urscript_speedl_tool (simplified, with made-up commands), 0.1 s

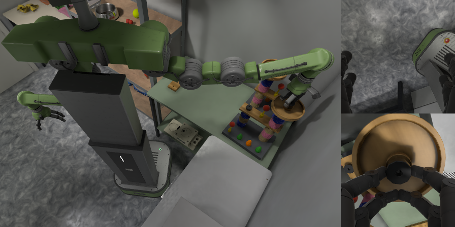R 528 798 575, -1 100 0, -86 -1 -50, 28, tips 18 -21 146, 18 23 146, -18 5 140, -18 -5 140. L -790 1099 657, 0 100 0, 91 0 40, 126, tips 18 74 147, 18 -74 147, -18 -74 147, -18 74 147. Base. Camera 1942, -3 84 54, 100 3 0

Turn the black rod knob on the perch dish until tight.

right: speedl(in_tool([0.003, -0.040, -0.001, -0.02, -0.01, 2.15]), a=5)
right: rq_move(229)
right: set_thumb([0.004, 0.013, -0.007])
right: set_index([0.000, -0.010, -0.007])
right: set_middle([0.000, -0.010, -0.001])
right: set_ring([0.000, 0.000, 0.000])
left: speedl(in_tool([0.000, 0.000, 0.000, 0.00, 0.00, 0.00]), a=5)
left: rq_move(0)
left: set_thumb([0.000, 0.000, 0.000])
left: set_index([0.000, 0.000, 0.000])
left: set_middle([0.000, 0.000, 0.000])
left: set_ring([0.000, 0.000, 0.000])
set_base([0.000, 0.000, 0.00])
